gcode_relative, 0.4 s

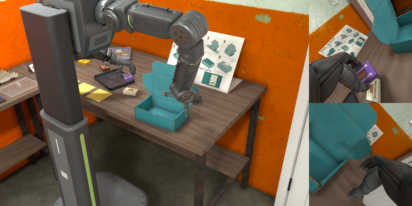R 265 -402 117, 17 3 -99, 97 17 17, 68, tips 12 -1 105, 17 80 105, 3 79 105, -11 80 102, -23 80 90. L 328 36 123, 17 -10 -98, -81 55 -20, 42, tips 13 -10 105, 18 -64 105, 3 -64 105, -10 -64 102, -23 -61 92. Base. Camera -751 -1090 879, 64 57 -51, 65 -76 -3

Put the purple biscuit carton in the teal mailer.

T1 G91 G1 X-0.3 Y0.1 Z0.2 A0.0 B0.0 C0.0 S68.0
T2 G91 G1 X-65.1 Y-27.8 Z0.3 A0.0 B0.1 C-16.1 S27.1
